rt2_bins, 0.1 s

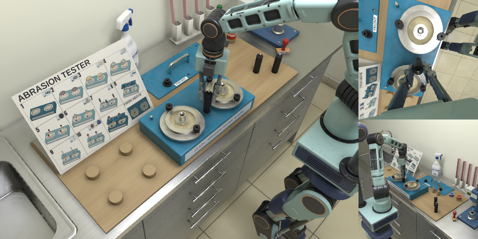R 413 244 175, -1 0 -100, -87 -50 1, 27. Base. Camera -91 887 1002, 46 -46 -76, -70 -72 1

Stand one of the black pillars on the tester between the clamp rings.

0 128 128 126 128 128 128 255 128 128 128
